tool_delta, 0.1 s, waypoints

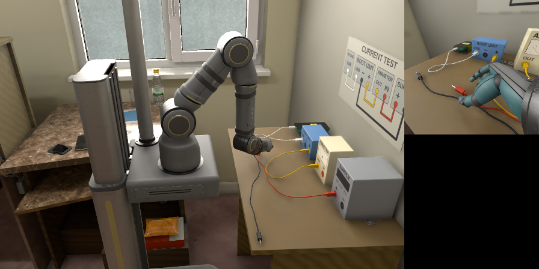R 207 657 1101, -11 72 68, 98 -2 18, 27, tips 12 12 105, 13 67 105, 5 37 62. Base. Camera 693, -1 47 88, 100 3 0

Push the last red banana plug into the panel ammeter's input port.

R499500500499500501499t499500500i500501500m500500500 B500500500
